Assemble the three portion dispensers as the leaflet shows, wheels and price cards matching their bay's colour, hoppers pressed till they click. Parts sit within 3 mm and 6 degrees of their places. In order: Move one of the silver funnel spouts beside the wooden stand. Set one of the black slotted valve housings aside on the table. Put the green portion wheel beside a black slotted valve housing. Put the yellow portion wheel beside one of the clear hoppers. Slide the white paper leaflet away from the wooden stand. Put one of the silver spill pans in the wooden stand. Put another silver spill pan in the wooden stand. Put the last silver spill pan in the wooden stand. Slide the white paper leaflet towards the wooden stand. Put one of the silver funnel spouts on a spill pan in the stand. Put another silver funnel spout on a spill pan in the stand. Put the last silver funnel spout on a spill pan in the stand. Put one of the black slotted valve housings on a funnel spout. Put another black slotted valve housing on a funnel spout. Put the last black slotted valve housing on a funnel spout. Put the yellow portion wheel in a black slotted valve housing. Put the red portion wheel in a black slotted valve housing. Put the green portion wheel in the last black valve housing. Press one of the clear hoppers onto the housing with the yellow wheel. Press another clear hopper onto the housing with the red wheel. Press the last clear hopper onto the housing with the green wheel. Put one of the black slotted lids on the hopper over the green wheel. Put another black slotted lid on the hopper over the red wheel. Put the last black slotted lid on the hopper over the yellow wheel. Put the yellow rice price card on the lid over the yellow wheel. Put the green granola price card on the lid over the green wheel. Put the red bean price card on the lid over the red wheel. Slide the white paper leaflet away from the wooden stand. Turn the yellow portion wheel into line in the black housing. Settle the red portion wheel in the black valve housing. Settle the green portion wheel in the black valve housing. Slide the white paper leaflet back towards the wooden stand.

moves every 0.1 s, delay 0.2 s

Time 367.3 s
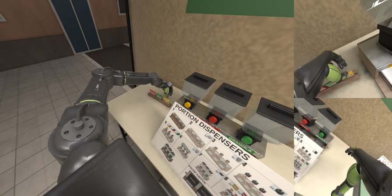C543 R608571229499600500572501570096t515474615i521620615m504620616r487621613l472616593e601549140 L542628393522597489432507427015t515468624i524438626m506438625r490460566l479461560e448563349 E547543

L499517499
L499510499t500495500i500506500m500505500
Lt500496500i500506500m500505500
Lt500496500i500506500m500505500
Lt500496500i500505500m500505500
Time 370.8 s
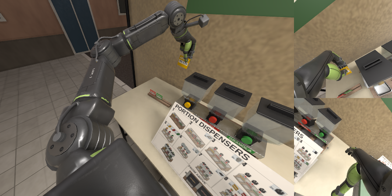C543 R607571229499600499572501570096t515474615i521620615m504620616r487621613l472616593e601549140 L555549377514599496428508431000t515460624i524447626m505446625r490457556l478458551e461533349 E547543

L528492466501501501500e526487494
L525504471e521492495
L515514482
L505519492500500500500
L499516498
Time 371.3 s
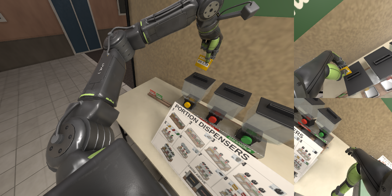C543 R607571229499600500572501570096t515474615i521620615m504620616r487621613l472616593e600549140 L571544359512599498427507432000t515460624i524447626m505446625r490457556l478458551e475526346 E547543

L498509501
L498503500
hold
L499499500
hold
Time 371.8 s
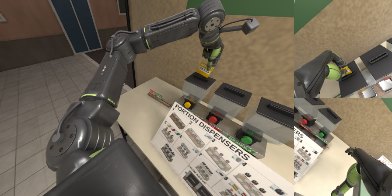C543 R607571228499600500572501570096t515474615i521620615m504620616r487621613l472616593e601549140 L572551357512599498427507432000t515460624i524447626m505446625r490457556l478458551e475529347 E547543

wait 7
L498499500
hold
L498499500
hold
hold
hold
L498501499501499499500
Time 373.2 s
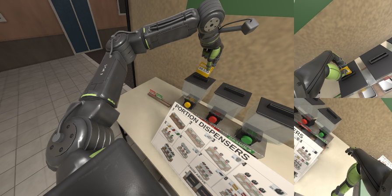C543 R607571228499600500572501570096t515474615i521620615m504620616r487621613l472616593e601549140 L572551357512599498427507432000t515460624i524447626m505446625r490457556l478458551e475529347 E547543

L497502499501499497500
L497503499i497511496
L498504499
L500504498
L499499500
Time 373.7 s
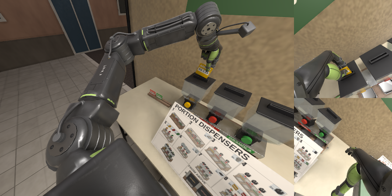C543 R607571228499600500572501570096t515474615i521620615m504620616r487621613l472616593e601549140 L572552357514599499428510431000t514460624i523447626m505446625r490457556l478458551e474530348 E547543

hold
hold
hold
hold
hold
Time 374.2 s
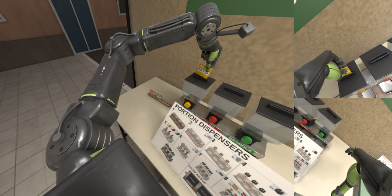C543 R607571229499600500572501570096t515474615i521620615m504620616r487621613l472616593e601549140 L572552357514599499428510431000t514460624i523447626m505446625r490457556l478458551e474530348 E547543

L499498499501498499500
L500496498501497499500
L500496498501497499500
L500497499501498500500
L500498499501499500500
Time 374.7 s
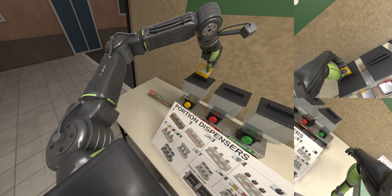C543 R607571228499600500572501570096t515474615i521620615m504620616r487621613l472616593e601549140 L572552357515599501430511429000t514460624i523447626m505446625r490457556l478458551e474530347 E547543

hold
hold
L498499500
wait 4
L498500500499500500500
L498501501
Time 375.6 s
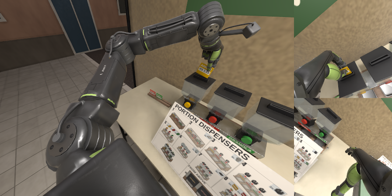C543 R607571228499600500572501570096t515474615i521620615m504620616r487621613l472616593e601549140 L573551356515599502431512429000t514460624i523447626m505446625r490457556l478458551e475530347 E547543

L499503501
L500504499
L500503497
L500503498499500500500
L498503500497500498500
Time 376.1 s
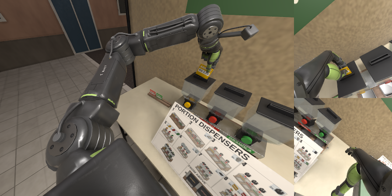C543 R607571228499600500572501570096t515474615i521620615m504620616r487621613l472616593e601549140 L573553356515599501431511428000t514460624i523447626m505446625r490457556l478458551e474530348 E547543

L496503502496500496500t502483494m500507497
L495502503495500496500
L496501504495500496500
L496501504496500495500
L496502502497499496500
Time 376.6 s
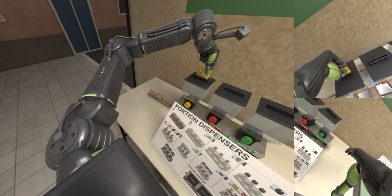C543 R607571228499600500572501570096t515474615i521620615m504620616r487621613l472616593e601549140 L572555357521598494432510428000t514461624i523447626m506446625r490457556l478458551e471533349 E547543

L498503501
L499503500
hold
hold
hold
